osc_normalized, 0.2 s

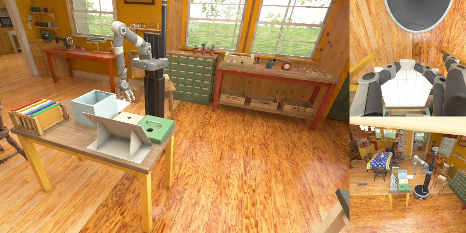R 356 -37 39, 7 4 -100, -15 99 3, 33, tips 0 -30 175, 30 96 176, 0 26 177, -30 95 177. Base. Camera 1599 1306 844, -75 -44 -49, -53 85 4

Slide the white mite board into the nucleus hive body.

[0.017, -0.023, -0.007, 0.002, -0.002, 0.029, 0.76, 0.000, 0.000, 0.000, 0.000, 0.000, 0.000, 0.000, 0.000, 0.000, 0.000, 0.000, 0.000, 0.000, 0.000, 0.000]
